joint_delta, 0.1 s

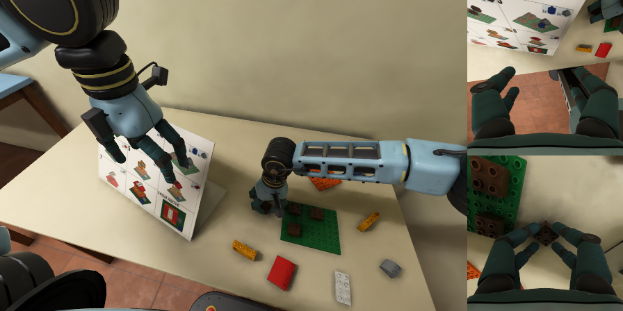R joints 93 17 -111 98 -90 69 151, 417 -12 28, 0 0 -100, -34 94 0, 18, tips 18 -16 131, 19 18 131, -19 18 131, -19 -18 131. L joints 121 66 -82 131 124 -107 152, 302 210 311, 0 0 -100, -17 -99 0, 89, tips 19 53 131, 19 -52 131, -19 -52 131, -19 52 131. Torso joints 604. Base. Head 14 49. Camera 129 20 562, 64 16 -75, 24 -97 0

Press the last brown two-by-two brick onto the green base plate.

R495498496499493494503490t500506500i500495500m500495500r500505500 Lt500500500i500499500m500499500r500501500 B500500500
